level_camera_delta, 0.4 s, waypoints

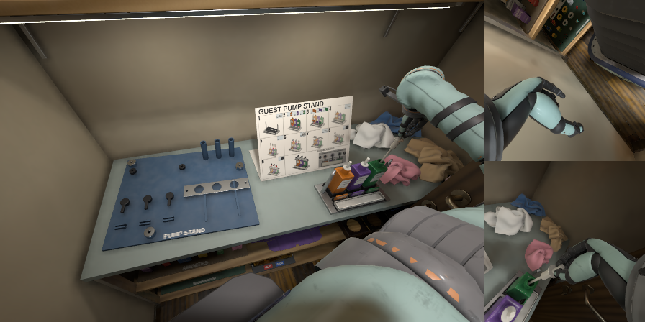R 510 380 468, 3 100 4, 97 -4 23, 0, tips 13 32 104, 20 47 105, 5 43 105. L -289 871 -236, 5 85 -53, 41 -50 -76, 39, tips 13 -4 104, 12 -75 105, 6 -36 62. Base. Head -31 46. Camera 1483, 1 74 67, 100 -1 0

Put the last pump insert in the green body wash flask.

R500556500500500500499t501504499i499495498m500500500 L500500500500500500501t500500500i500500500m500500500 B500500500
